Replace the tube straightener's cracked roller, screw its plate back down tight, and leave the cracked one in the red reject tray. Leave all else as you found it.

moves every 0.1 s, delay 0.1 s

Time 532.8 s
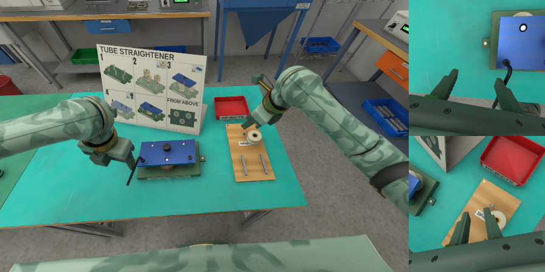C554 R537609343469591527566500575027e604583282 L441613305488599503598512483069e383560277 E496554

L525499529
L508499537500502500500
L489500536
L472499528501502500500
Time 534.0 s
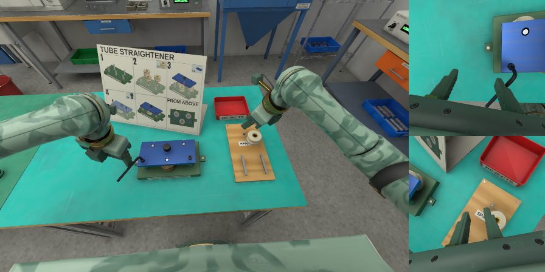C554 R537609343469591527566500575027e604584282 L437613307488599504596513476069e380560273 E496554

L535500515499502500500
L524500530
L507499537500502500500e517506514
L488499536
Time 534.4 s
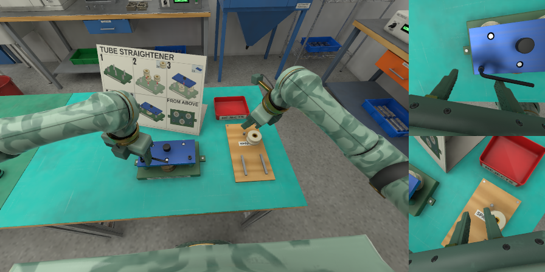C554 R537609343469591527566500575027e603584282 L449613315488599503596513473070e391562284 E496554

L482500527
L489499513
L500500497499501498500
L508502485496500496500
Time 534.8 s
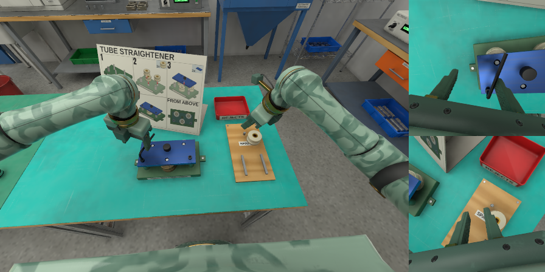C554 R537609343469591527566500575027e604583282 L445613324488599503595512472070e391562283 E496554

L512503478494500494500
L513503476493500494500
L511502481495500495500
L506501491
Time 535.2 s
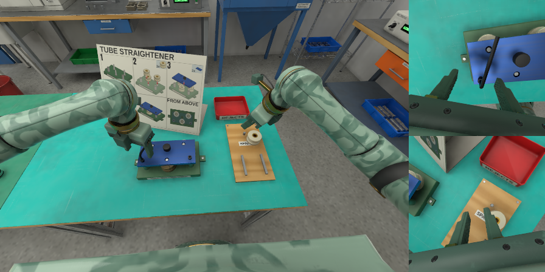C554 R537609343469591527566500575027e604583282 L450614315496600494596502471070e390564282 E496554

hold
hold
L500500500499500500460
L500500499499500500460
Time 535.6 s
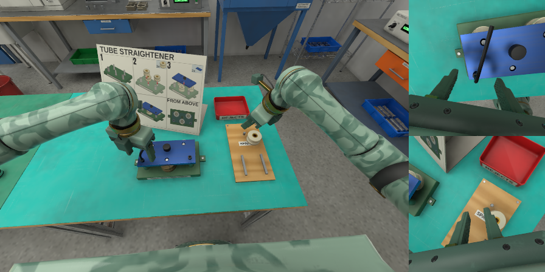C554 R537609343469591527566500575027e603583282 L451614314498600493596500471070e390564282 E496554

L500499499500500500460
L500499500501500500460
hold
hold
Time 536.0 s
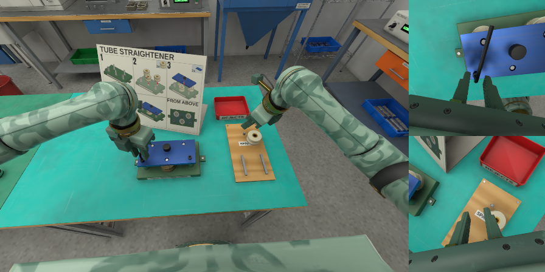C554 R537609343469591527566500575027e604583282 L450614314498600493596500471005e389564282 E496554

L500500499
hold
L500500499500497500500
L500500499500494500500
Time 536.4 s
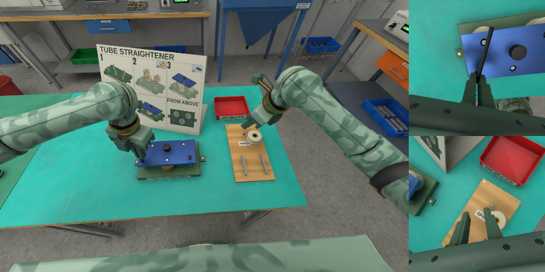C554 R537609343469591527566500575027e603583282 L450614314498600493596500473005e389564281 E496554

L500500499501490499500
L500499499503485499500
L499499499503483500500
L499499499502482500500e497501497
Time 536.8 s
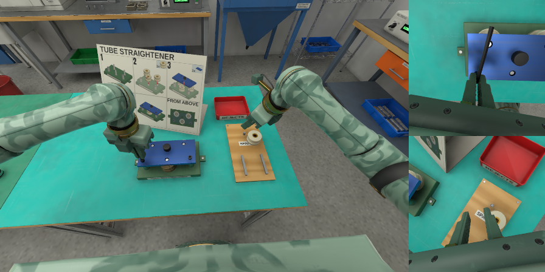C554 R537609343469591527566500575027e604583282 L450614314500600496600500493005e388563280 E496554

L499499499502482500500
L499499498503482500500
L499499498502482500500
L499499499501483500500
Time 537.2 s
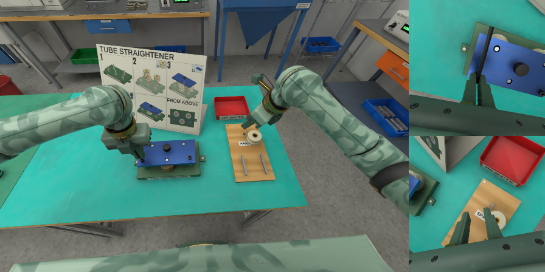C554 R537609343469591527566500575027e604583282 L450614314500600500598500520005e386562279 E496554

L499499499500483500500
L499499499500482501500
L499500499500482501500
L499500499500483500500
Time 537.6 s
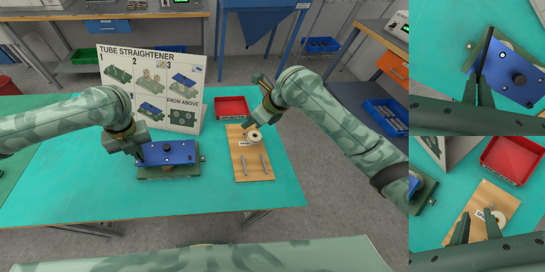C554 R537609343469591527566500575027e603583282 L449614314500600500589500546005e386561279 E496554

L499498499500484500500
L499494499500487500500
L499488499500492500500
L498480500
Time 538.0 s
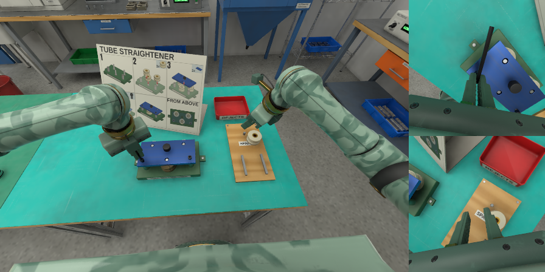C554 R537609343469591527566500575027e603583282 L449611313500600500579500562005e385558280 E496554

L494478502502503501500
L486483505504509502500e493494494
R496500498 L479489508504514503500
R489499497500499500500 L475492510505516504500
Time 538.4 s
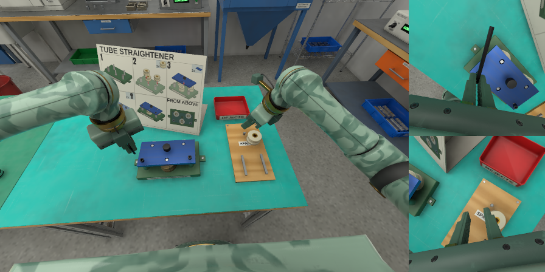C554 R536609343469591527566500575027e603584282 L443604316498600504585499552005e382555278 E496554

R478499494500498500500e485506507 L474494511506517504500
R466498491500498500500e478507511 L474495510506517504500
R457498488500497500500e472506514 L474494510506516504500
R453498487500497500500e468505515 L474494510506516504500
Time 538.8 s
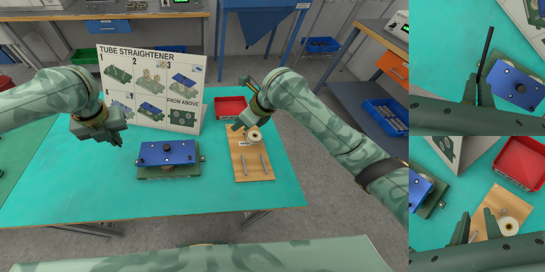C554 R523608339468591526564500577027e595586286 L432602320495599514596501529005e377554271 E496554

R451498487500496500500e466505515 L474494511506517504500
R451498487501496500500e464504514 L474494511506517504500
R451498487501497500500e463503513 L474494510507517504500
R451498487500497500500e462501511 L475494510507517504500
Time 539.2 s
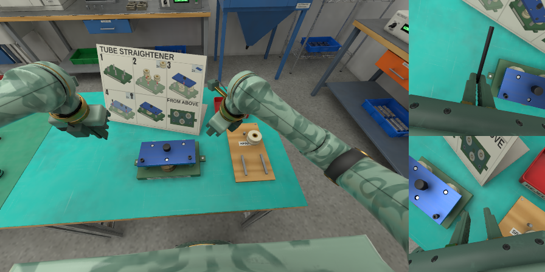C554 R501608334468591524560500580027e579588292 L421599325494597525600505504005e372554262 E496554

R451497487500496500500e460500509 L475493510506517503500
R451497487500496501500e460499506 L475493510506517503500
R453498487500497501500e461499504 L478495509506515503500
R455498487500497500500e462497502 L483495507504512503500
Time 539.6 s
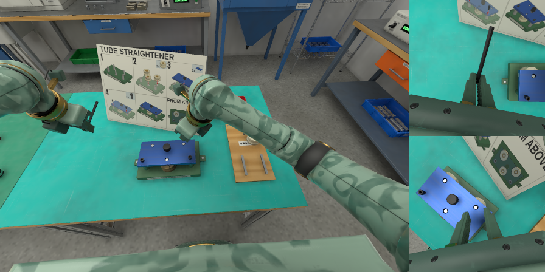C554 R480607329466591522555500583027e561587296 L411597330497594535597511480005e368552254 E496554

R462498490500497500500e468497501 L489497504503507502500
R474499493
R486499496501499501500 L500499500
R495499498
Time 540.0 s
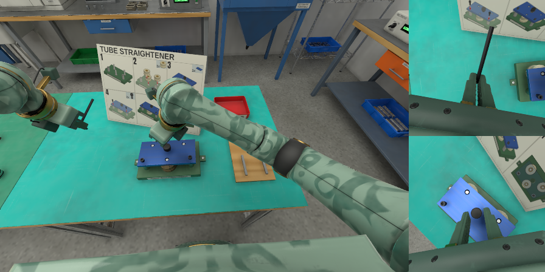C554 R468607325466592521553500585027e551586296 L408596331497593538596513475005e367552252 E496554

hold
hold
R500499500 L500500499500501500500
hold
L500499500500500500500
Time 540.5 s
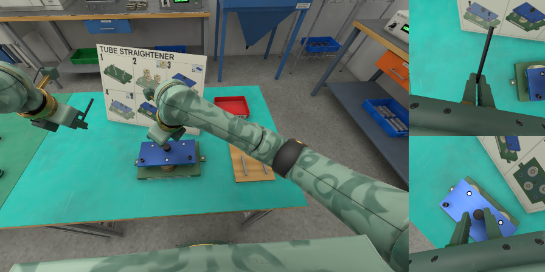C554 R467607325465591522553500585027e551586296 L408596331498593538596513474005e367552252 E496554

hold
hold
R501500500
hold
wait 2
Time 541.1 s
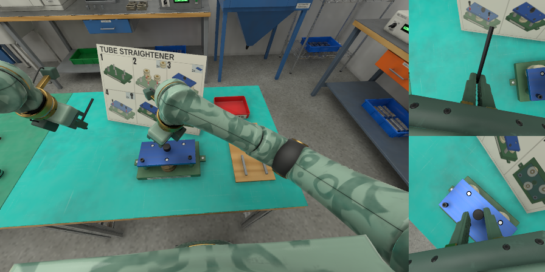C554 R467607325465591522553500585027e551586296 L408596331498593538596513474005e367552252 E496554

R500508499500500500519
R500517498
R501523497
R501525497
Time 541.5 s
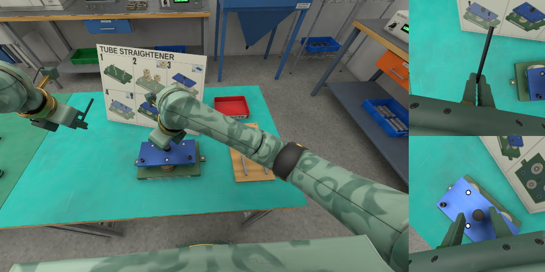C554 R467613325465591522553500585046e552589294 L408596331498593538596513474005e367552252 E496554

R501519498
R500511499
R500505500
hold
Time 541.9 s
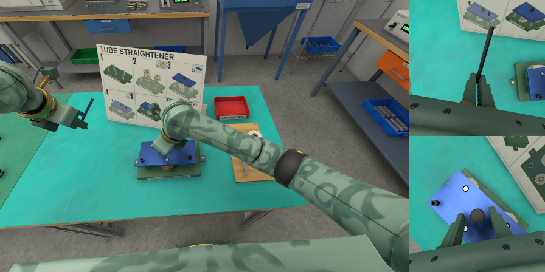C554 R468619325465591522553500585046e553591292 L408596331498593538596513474005e367552252 E496554

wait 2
R500500499500500500460
R500500499500500500460
R500499499500500500469
R500499499
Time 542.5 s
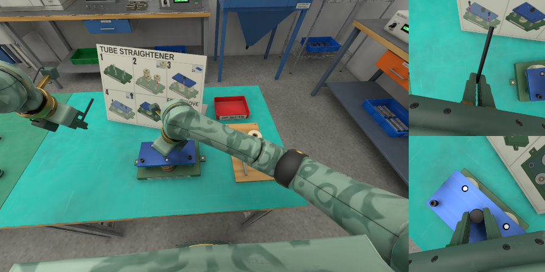C554 R468619325465591522553500585025e553591292 L408596331498593538596513474005e367552252 E496554

R500497499
R500494499
R500488499e497498501 L501499499
R500482499
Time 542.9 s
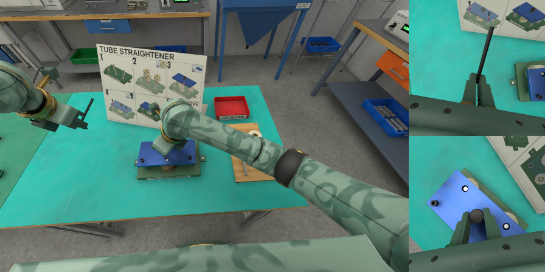C554 R468617324466591522553500585025e552591292 L408596331498593538596513474005e367552252 E496554

R501479497
R503480493
R507484483
R512491470
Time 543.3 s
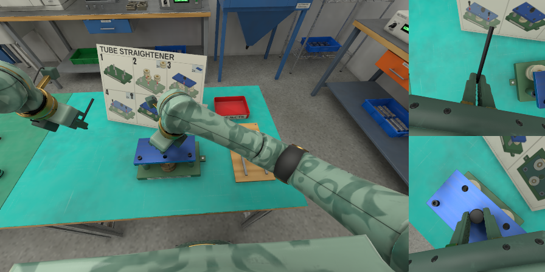C554 R469610321465591522553500585025e553589294 L408596331498593538596513474005e367552252 E496554

R515498459
R517501454e515513489
R517504454e514514487
R516507457e513513487
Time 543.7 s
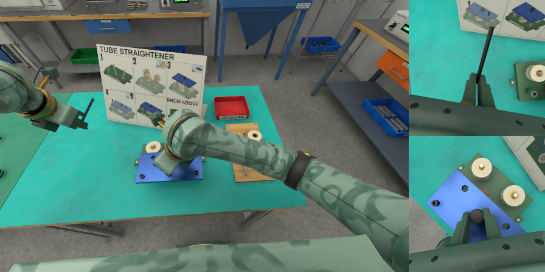C554 R476610303465591522553499585025e559594290 L408596331498593538596513474005e367552252 E496554

R512514467
R507524479
R504532489
R502535495
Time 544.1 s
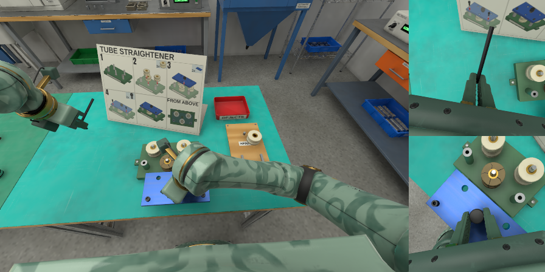C554 R479621293466591522553500585025e564600283 L408596331498593538596513474005e367552252 E496554

R502532498e511510484
R501526499
R501517499
R501509500
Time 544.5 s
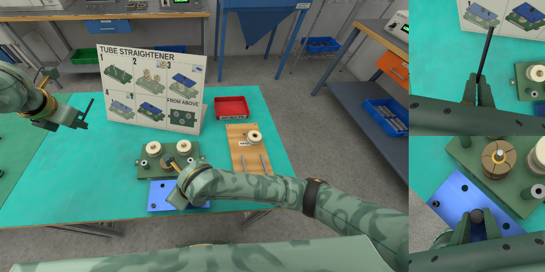C554 R479633293466591522553500585025e568603278 L408596331498593538596513474005e367552252 E496554

R501503500
hold
R500499499
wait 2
R500500499500500500540
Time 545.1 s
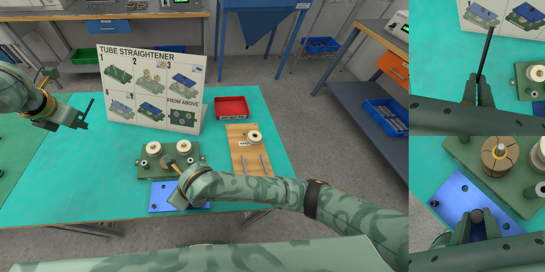C554 R479634293466591522553500585025e568603277 L408596331498593538596513474005e367552252 E496554

R500500499500500500540
R500500500500500500539
R500500500
hold
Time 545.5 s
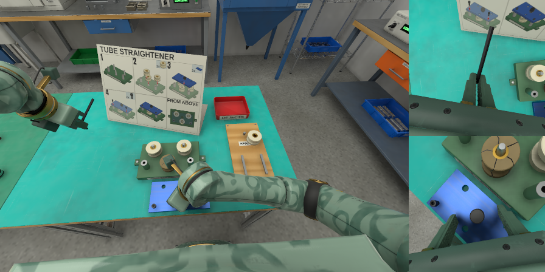C554 R479634293465591522553500585075e568603277 L408596331498593538596513474005e367552252 E496554

hold
R501496500
R501490500
R500483501500502500500
R498476503500505501500
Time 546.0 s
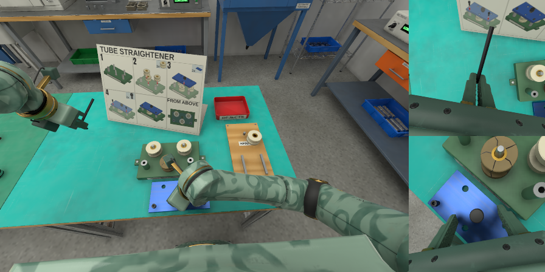C554 R479631293466591522553500585075e567602279 L408596331498593538596513474005e367552252 E496554

R497476506501510501500
R497481509501515501500e482502499
R496485510502518501500e480504496
R496487511502519501500e479503495
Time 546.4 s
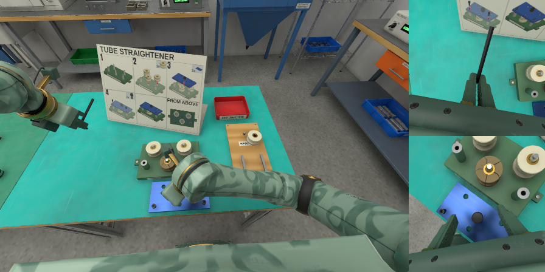C554 R478622296468591528567500575075e560602279 L408596331498593538596513474005e367552252 E496554

R495488513502519501500
R494490515502519501500
R491493518502519501500
R489496523502519501500
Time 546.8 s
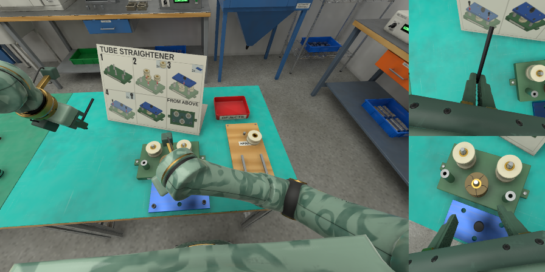C554 R476617302477589539585500552075e551603277 L408596331498593538596513474005e367552252 E496554

R488498525502518501500
R487499525502518501500
R489499521502515501500
R493499515502510501500
